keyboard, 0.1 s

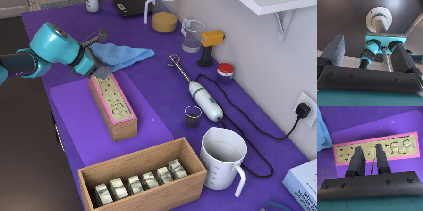R -126 644 825, 65 69 31, 42 0 -91, 24. L -472 322 755, 0 100 0, 53 0 -85, 94. Camera 827, 5 69 73, 100 -7 0

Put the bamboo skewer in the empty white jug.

R> a3 s2
